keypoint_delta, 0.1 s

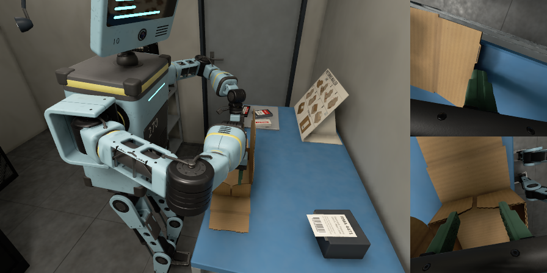R 69 591 630, -1 100 -1, -99 -1 17, 60. L 129 640 1016, -5 97 -23, 16 24 96, 0. Base. Camera 672, -2 53 85, 100 4 0

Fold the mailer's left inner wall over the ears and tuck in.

R500513499502500499493499500 L502493508494490455493478450 B500500500
